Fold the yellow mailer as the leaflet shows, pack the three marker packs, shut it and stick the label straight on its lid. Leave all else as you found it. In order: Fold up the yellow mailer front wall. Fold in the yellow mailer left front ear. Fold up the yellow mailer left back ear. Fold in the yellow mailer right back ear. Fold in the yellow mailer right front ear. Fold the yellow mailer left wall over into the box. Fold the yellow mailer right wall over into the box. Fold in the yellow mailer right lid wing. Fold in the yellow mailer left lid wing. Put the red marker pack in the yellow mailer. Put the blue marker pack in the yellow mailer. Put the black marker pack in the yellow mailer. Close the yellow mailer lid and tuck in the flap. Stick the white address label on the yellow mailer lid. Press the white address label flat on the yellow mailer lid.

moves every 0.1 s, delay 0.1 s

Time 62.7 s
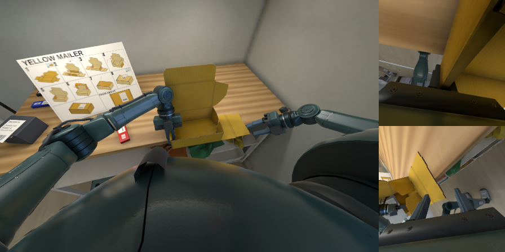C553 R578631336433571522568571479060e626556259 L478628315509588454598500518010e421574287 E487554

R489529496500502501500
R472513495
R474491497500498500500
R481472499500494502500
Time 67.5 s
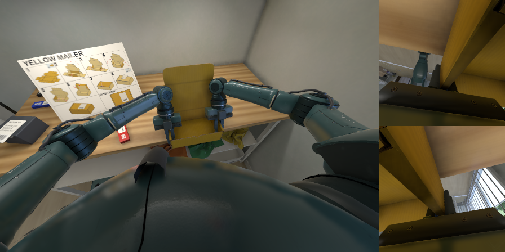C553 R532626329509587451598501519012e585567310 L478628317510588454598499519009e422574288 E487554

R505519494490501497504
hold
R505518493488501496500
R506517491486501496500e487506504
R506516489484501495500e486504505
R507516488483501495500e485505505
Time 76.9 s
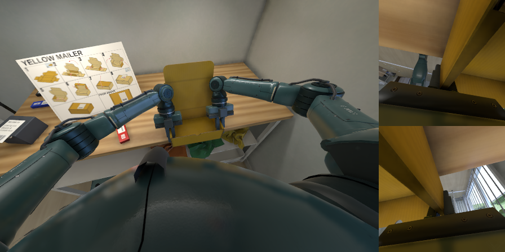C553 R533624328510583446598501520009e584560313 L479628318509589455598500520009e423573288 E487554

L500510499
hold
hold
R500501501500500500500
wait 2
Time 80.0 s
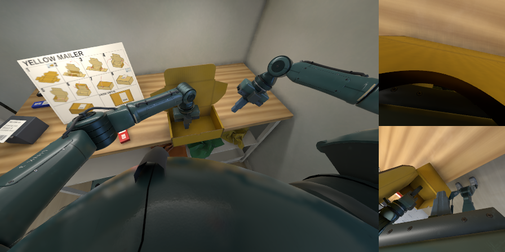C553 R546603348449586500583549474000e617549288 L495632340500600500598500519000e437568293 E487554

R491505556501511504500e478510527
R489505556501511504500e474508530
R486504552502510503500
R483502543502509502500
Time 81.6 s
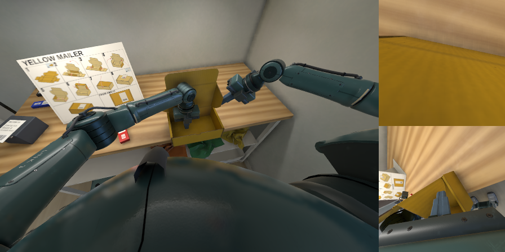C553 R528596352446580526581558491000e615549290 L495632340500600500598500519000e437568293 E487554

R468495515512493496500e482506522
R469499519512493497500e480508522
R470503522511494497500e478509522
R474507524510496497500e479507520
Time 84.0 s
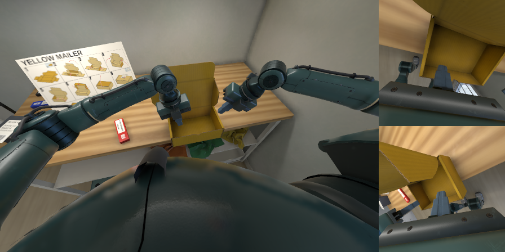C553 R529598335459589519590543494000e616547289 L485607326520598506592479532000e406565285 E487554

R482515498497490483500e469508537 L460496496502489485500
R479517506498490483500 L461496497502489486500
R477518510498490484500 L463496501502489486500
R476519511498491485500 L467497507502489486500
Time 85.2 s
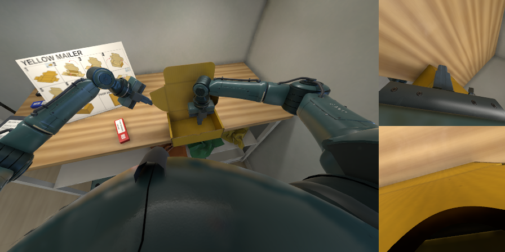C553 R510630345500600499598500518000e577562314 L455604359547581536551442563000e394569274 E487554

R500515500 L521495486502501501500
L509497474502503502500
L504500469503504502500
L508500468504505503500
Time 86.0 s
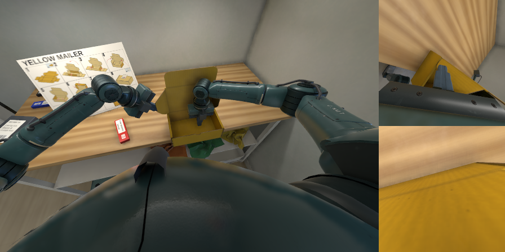C553 R510630346500600500598500518000e577562315 L468600340545579542564439547000e389571268 E487554

L528489505510508510500
L528490517510507509500
L525494525510507509500
L523497528510506508500
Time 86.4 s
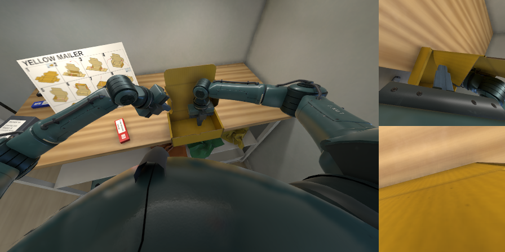C553 R510630346500600500598500518000e577562315 L479596342539578549577443530000e397569278 E487554

L521501531509505507500
L516504532508504506500
L510505525506503504500
L505504516503502503500
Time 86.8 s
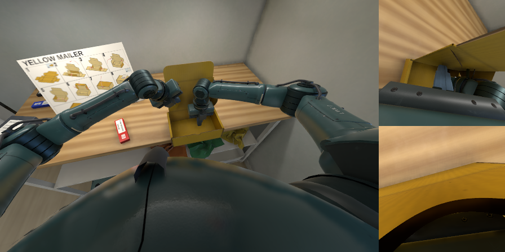C553 R510630346500600500598500518000e577562315 L487597354534575556584449517000e406568284 E487554

L501503508
L500502505
hold
L499502503
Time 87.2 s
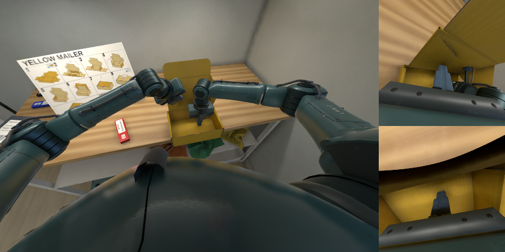C553 R510630346500600500598500518000e577562315 L489597356534575557585450515000e408568285 E487554

L499502501
R500513500 L495500496498499498500
R500512500 L491499489496498497500e487498494
R500510500e500500500 L485498478493496495500
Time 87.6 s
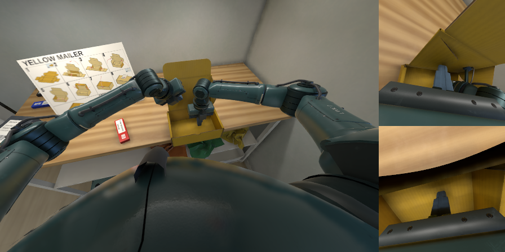C553 R510630346500600500598500518000e577562315 L487596354535575556584449517000e405568283 E487554

R500509500 L481498471490494492500
R500507500 L480500472491493489500
R500506501500500500500 L481503475493491488500
R499505507501500500500 L484504476494491488500
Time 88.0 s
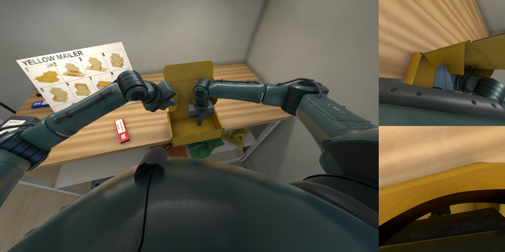C553 R510630346500600500598500518000e577561315 L479595341540576551573440533000e394570274 E487554

R497505516503500501500 L488504476494492489500
R496505522504500501500 L492505474494500497500
R496505524505500501500 L497505471494508506500
R496505526506500501500 L501504469493512511500
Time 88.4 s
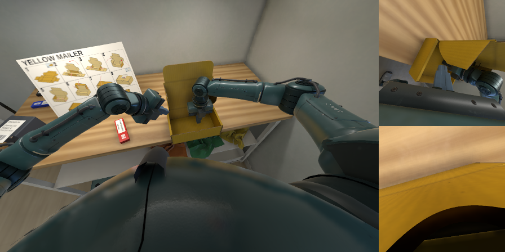C553 R509630352499600504598500518000e574561316 L475597331544577546568438539000e388572267 E487554

R496505526506499501500 L502504469493512511500
R496505526505499501500 L502504470493512510500e500489507
R496505526506500501500 L501504473494511509500
R497505523505500501500 L500502485497506506500
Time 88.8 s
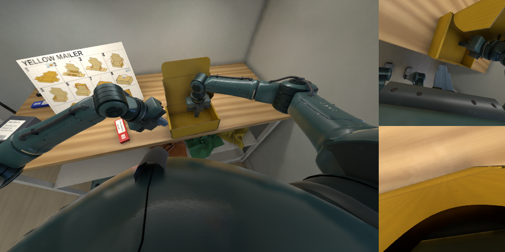C553 R506630363497599511598500520000e570561318 L475598317538587531583453531000e388568270 E487554

R497504519504500501500 L500501495
R499498512
R501490505 L500501501499500500500
R500486501 L500500501
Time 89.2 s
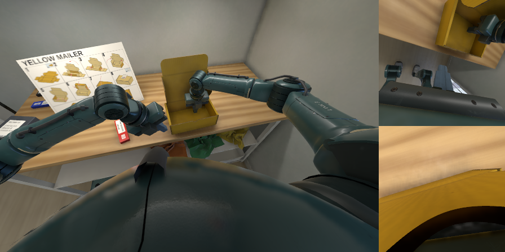C554 R506628368497599515598500520000e568560318 L475598314536589528585457529000e389567270 E487554

R500489499
R500496499501500500500
hold
hold
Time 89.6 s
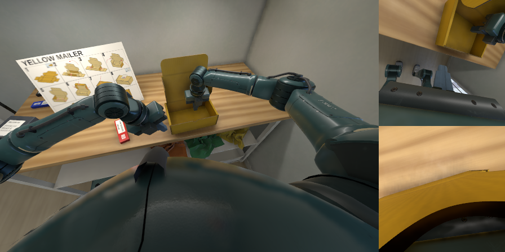C553 R506625368497599517598500520000e569559318 L475598314536589528585457529000e389567270 E487554

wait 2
R500500500 L501500499
hold
L501500499
hold
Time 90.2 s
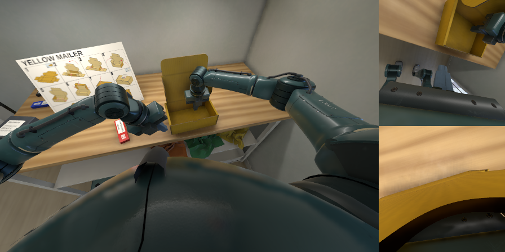C553 R506625368497599517598500520000e569559318 L476598314536589528585457529000e389567270 E487554

hold
hold
R495487484e506492501 L480504508496499502540
R490474468e511487501 L459508515491497504540
R494464465498498500500 L451510517490496506540
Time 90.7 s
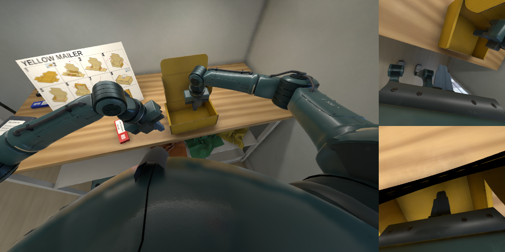C553 R503619362496598517598500520000e572557318 L467600317532592523586461534007e386565268 E487554

R502461469495495499500 L452510517490496507540
R509461473495493499500 L452509517491497507540
R516465474495492499500 L452509517492497507540
R527473474495491498500 L451510518493497508535
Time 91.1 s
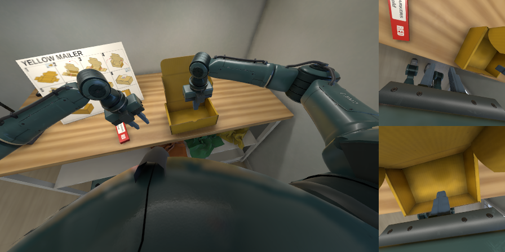C553 R507603349496599511596501529000e579550317 L446604325522597512587475542043e382562265 E487554

R538481475496490498500 L451509518493498509500
R542486476497490498500 L452509517494498510500
R544487476496489498500 L452509517495498510500
R544487476496489499500e538488475 L456508517496499509500
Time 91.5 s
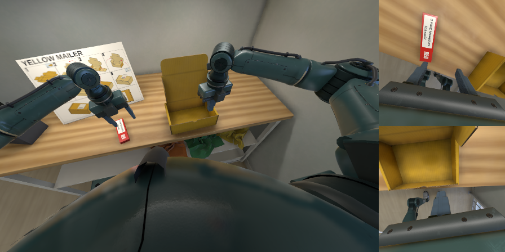C553 R524596338498600505590500543000e596546309 L425608332508600503588491547069e381559266 E487554

R544487476497489499500 L463507514497499508500
R545487475497489498500 L478503508499499506500
R542487477496490498500 L493501503500500503500
R531491483497493499500
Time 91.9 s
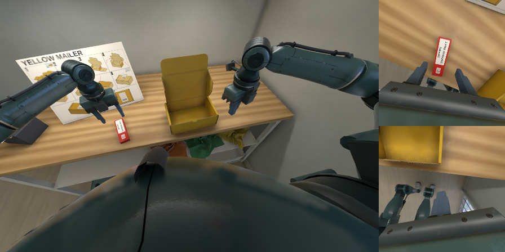C553 R543590328499600501582500557000e611542296 L414610336500600500588500547069e382557268 E487554

R518495490498496500500
R508498496499498499500 L500500500
hold
hold
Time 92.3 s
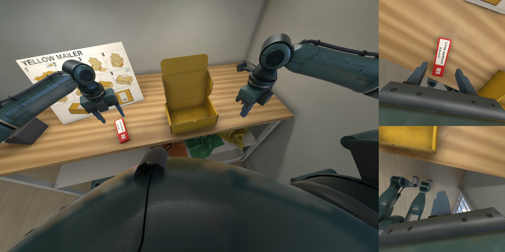C553 R548589325500600500580500560000e615541292 L414610336500600500588500547069e382557268 E487554

hold
L500517499e500503499
L500533497
L500539497
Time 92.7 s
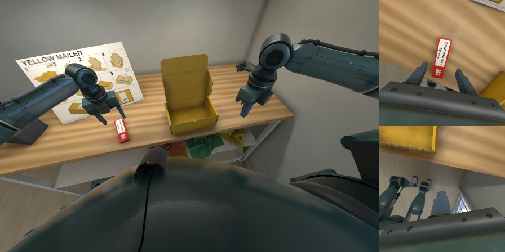C553 R548589325500600500580500560000e615541292 L414617336500600500588500547069e383559268 E487554

L501537498500499500500
L501531498
L500523499
L500515500
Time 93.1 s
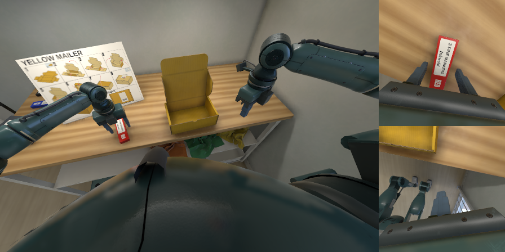C553 R548589325500600500580500560000e615541292 L415630335500600499588500548069e384565267 E487554

L500508500
L500503500
hold
hold
L500501500500500500494
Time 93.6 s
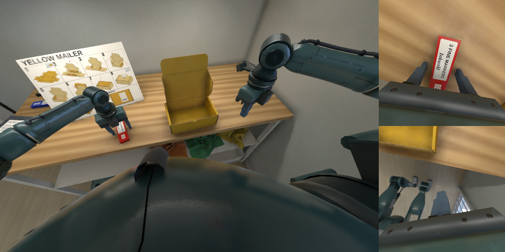C553 R548589325500600500580500560000e615541292 L415632335500600500588500548069e385566267 E487554

hold
L499501500500500500500
L499501500500500500494
hold
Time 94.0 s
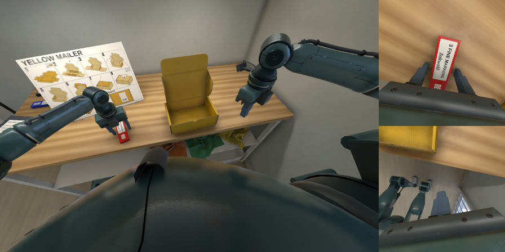C553 R548589325500600500580500560000e614541292 L414632335500600500588500548057e385566267 E487554

L500501500500500500494
hold
L500501500500500500494
hold
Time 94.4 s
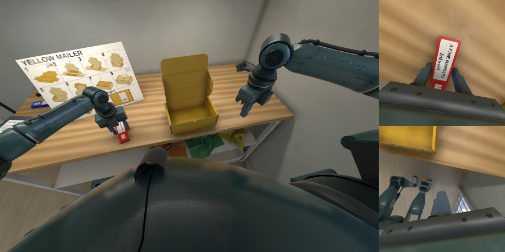C553 R548589325500600500580500560000e614541292 L414632335500600500588500548046e385566267 E487554

L500501500500500500494
hold
L500501500500500500494
hold
L500501500500500500494
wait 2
L502485500
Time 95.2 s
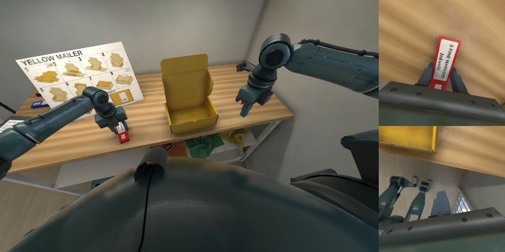C553 R548589325500600500580500560000e615541292 L414632335500600500588500548041e385566267 E487554

L505469499500499500500
L516466496502494500500
L529473493504488500500e498492502
L538478492505485500500
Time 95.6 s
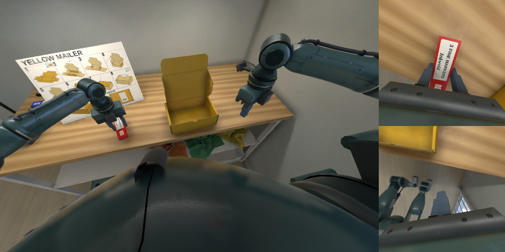C553 R548589325500600500580500560000e615541292 L420621334500600502585499553041e383562267 E487554

L542480492506484500500
L544482492506483500500
L544482493505483499500
L545483495504483498500
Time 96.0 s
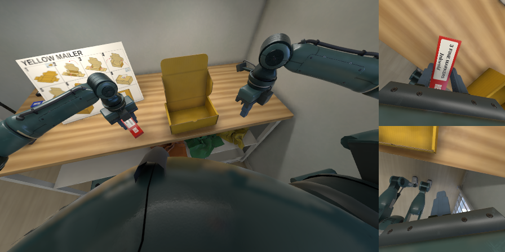C553 R548589325500600500580500560000e615541292 L440611330498599511567493574041e388563271 E487554

L545483497503483498500
L545483499503482498500e527500523
L546484501502482497500e531499524
L546485505501482497500e536498525
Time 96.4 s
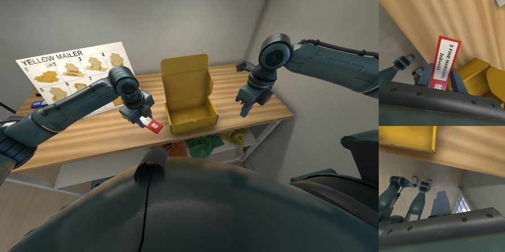C553 R548589325500600500580500560000e615541292 L458605329498599514548488587041e399564281 E487554

L547486508500483497500
L545488512499483497500
L543490515497483496500
L540495518496483496500
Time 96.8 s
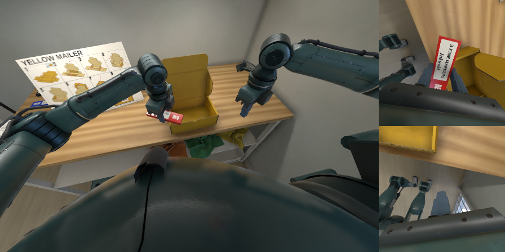C553 R548589325500600500580500560000e615541292 L478599333498599512523488597041e418562291 E487554

L536500520496484497500
L531505522496484498500
L526509523496483498500
L519515522496483498500
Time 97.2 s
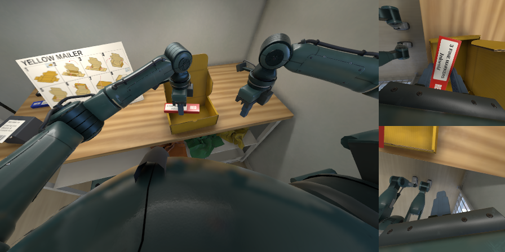C553 R548589325500600500580500560000e614541292 L493600342499600504497496600041e437560295 E487554

L515518520497484499500
L510514514498488499500
L505509509499493500500
L501504504500497500500
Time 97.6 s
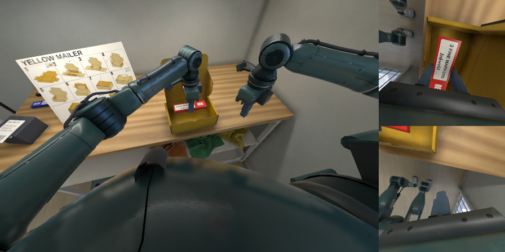C553 R548589325500600500580500560000e614541292 L499606349500600499476501597041e447559295 E487554

hold
hold
hold
L501518501
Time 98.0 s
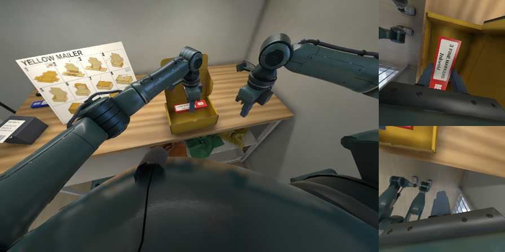C553 R548589325500600500580500560000e615541292 L499607349500600500475500597041e448559295 E487554

L503535502
L504542502e510512495
L504541502501499500500e511511495
L503535501e511510495
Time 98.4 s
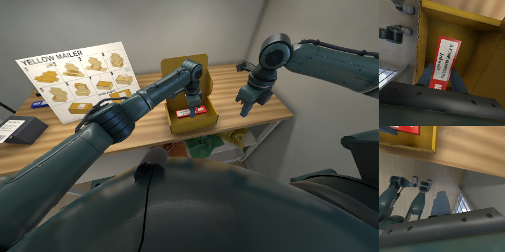C553 R548589325500600500580500560000e615541292 L500621350500600499475501597041e452564293 E487554

L502528500
L501517501
L501509500500500500516
L500503500
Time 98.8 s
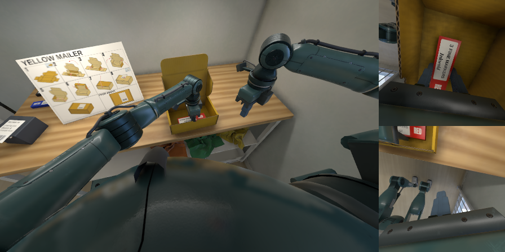C553 R548589325500600500580500560000e615541292 L501632350500600500474500597041e455566291 E487554

hold
hold
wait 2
E508497
E529490
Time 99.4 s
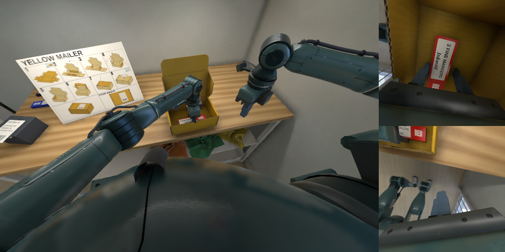C553 R548589325500600500580500560000e615541292 L501632350500600500474500597056e456566291 E488554

E561478
E594466
E620457
E634452
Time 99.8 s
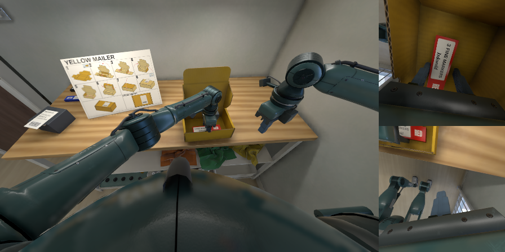C548 R572591306500600500593500536000e627543256 L534634343500600500501500600056e474568299 E503548

E635452
E621457
E594466
E558479
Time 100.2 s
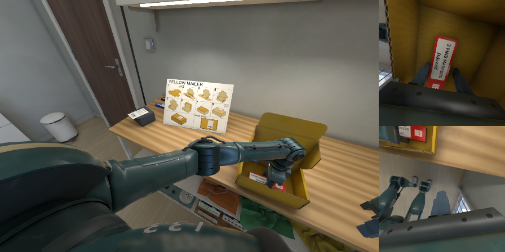C536 R603596253500600500598500481000e623548180 L591639304500600500555500584056e516573298 E535537

hold
hold
hold
hold
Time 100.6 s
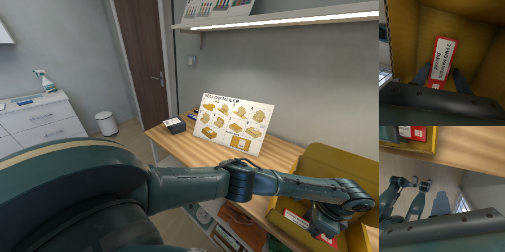C533 R606597237500600500594500467000e615549163 L601640289500600500566500575056e527574295 E544534

hold
hold
L499479500
L499456500
L499444501
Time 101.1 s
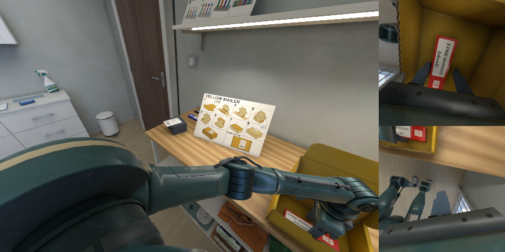C533 R606597237500600500594500467000e615549162 L601631289500600500566500575057e526572298 E544533

L496446500499501500500
L490454500497506499500e491487523
L482460502494512497500
L473466504493515496500
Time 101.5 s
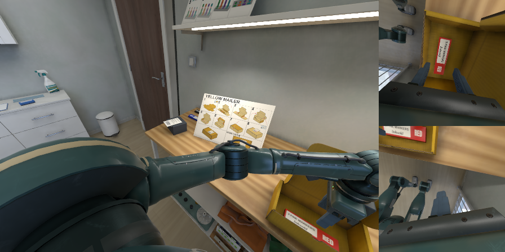C533 R606597237500600500594500467000e615549162 L597610289503600495573501569057e523567308 E544533

L468469506492516495500
L464471510492516495500
L461472514492516495500e465494538
L459474516493516495500e459482542
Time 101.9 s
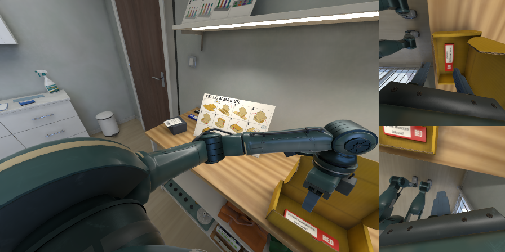C533 R606597237500600500594500467000e615549162 L582597294508598483587501549057e509568324 E544533

L459477517493515496500e458478538
L468484513494511497500e468486525
L481491508496506498500
L492496504
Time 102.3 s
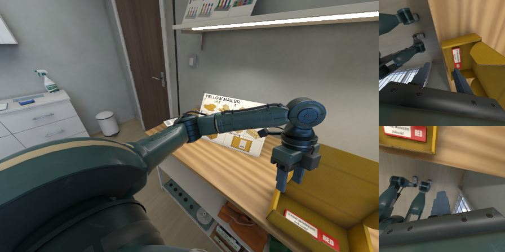C533 R606597237500600500594500467000e615549162 L568589299511596474594499535057e495562335 E544533

hold
hold
hold
B500501499
B500505495
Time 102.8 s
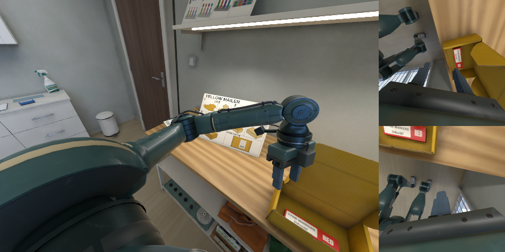C533 R606597237500600500594500467000e615549162 L568589300510596473594499534057e495562336 E544533

B499511490
B499517485
B499522480
B500526476
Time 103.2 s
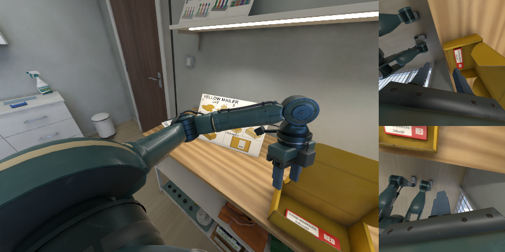C533 R606597237500600500594500467000e615549162 L568589300510596473594499534057e495562336 E544533

B500530473
B499533470
B499534469
B499536467
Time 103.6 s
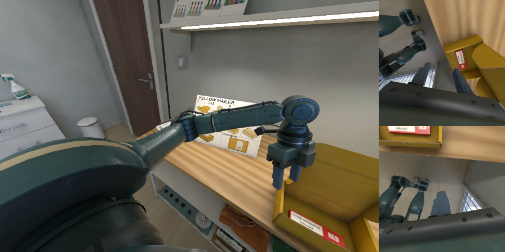C533 R606597237500600500594500467000e615549162 L568589300510596473594499534057e495562336 E544533

B499536467
B499535468
B500533470
B500530472
